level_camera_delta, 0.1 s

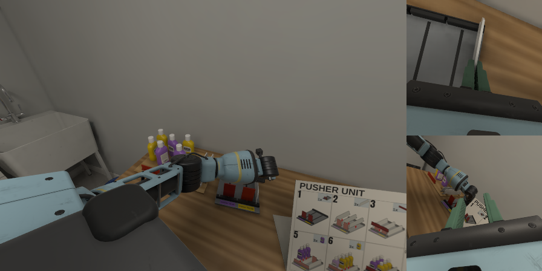R 345 255 34, -41 -1 91, 66 -70 29, 36. L 269 555 528, 15 81 57, 97 0 -25, 3. Base. Head 41 31. Camera 1432, 0 52 85, 100 0 0

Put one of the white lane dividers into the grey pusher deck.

R500500500500500500500 L499509500500500500497 B500500500
